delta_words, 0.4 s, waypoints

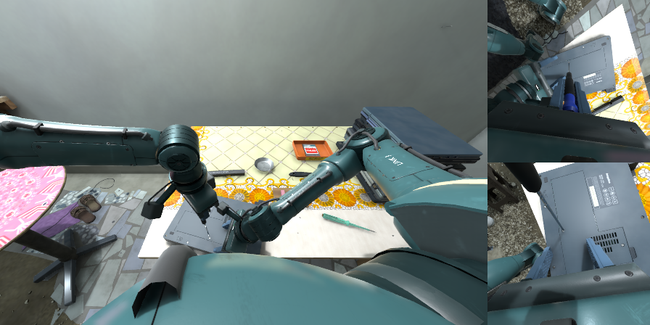R -67 533 200, -55 82 15, 25 -1 97, 66. L -106 383 208, -1 100 0, -68 -1 74, 17. Base. Head -20 45. Camera 572, 0 71 71, 100 0 0

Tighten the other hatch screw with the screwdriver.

R down 3 away 1 tipaway 1 cw 1 L left 3 up 1 away 1 ccw 50 close 17 B500500500
